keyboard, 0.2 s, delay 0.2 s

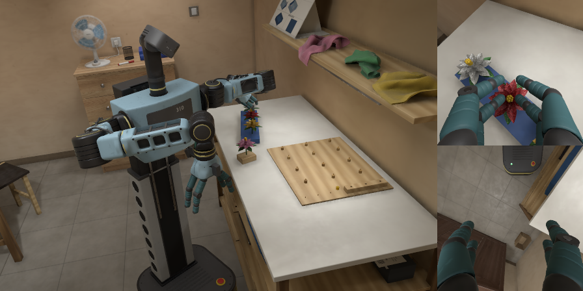R -78 629 845, 0 100 0, 76 0 65, 112, tips 19 -66 131, 19 66 131, -19 66 131, -19 -66 131. L 122 811 1905, 51 77 39, 60 0 -80, 17, tips 19 17 131, 19 -17 131, -19 -16 131, -19 16 131. Base. Camera 956, -4 48 87, 100 8 0

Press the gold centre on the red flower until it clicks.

L> r1 x1
